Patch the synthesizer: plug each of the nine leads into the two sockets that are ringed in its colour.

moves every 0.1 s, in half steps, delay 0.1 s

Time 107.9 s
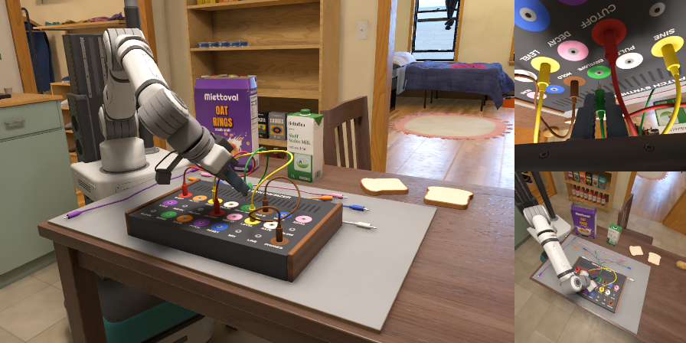C518 R493572449556575535446500584010e421502508

hold
hold
hold
hold
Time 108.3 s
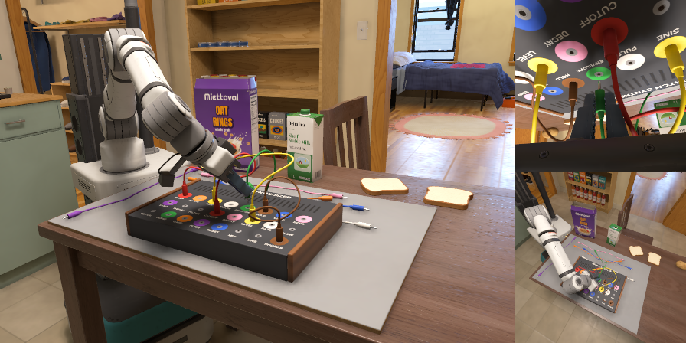C518 R493573450556575535446500584010e421502508

hold
hold
hold
R500502500
R500504500
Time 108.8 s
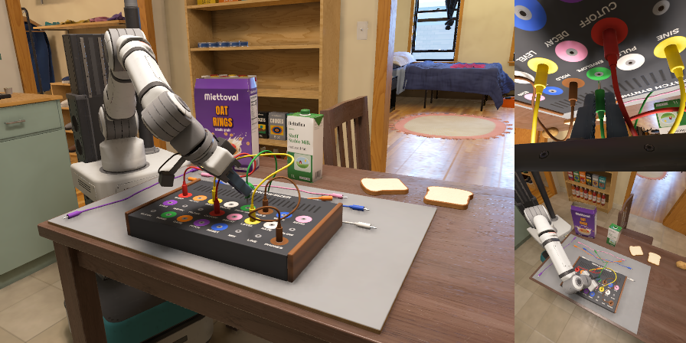C518 R493573449556575535446501584010e421502508

R500508500
R500510500
R498512501
R498512501
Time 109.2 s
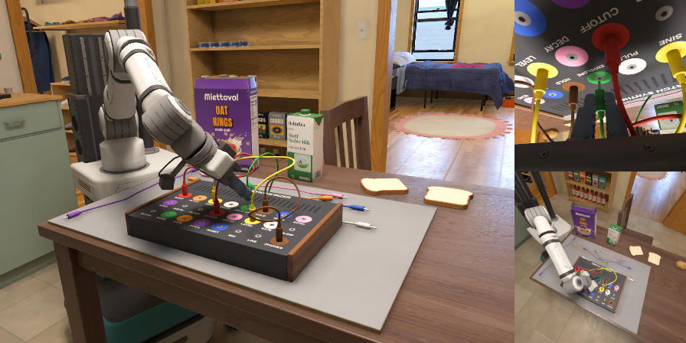C518 R493575449556575535446501584010e421502508

R500510500
R500512500
R500514500
R498516501
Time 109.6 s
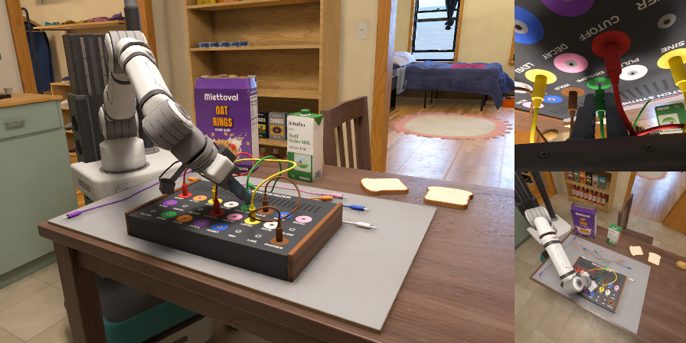C518 R493577450556575535446501584010e421503507

R500518500
R500518500
R500522500
R498526501
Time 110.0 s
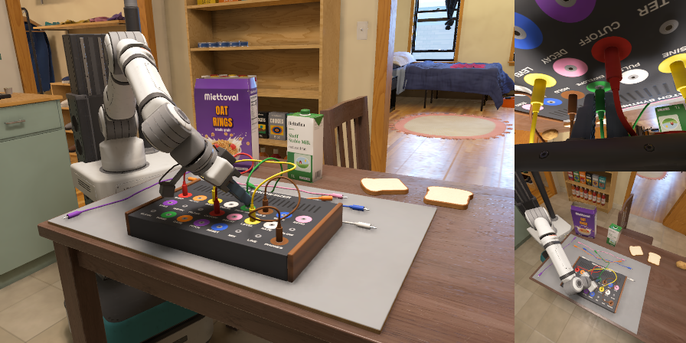C518 R493578450557574535446501584010e421504507

R498530501
hold
R498518501
R500514500
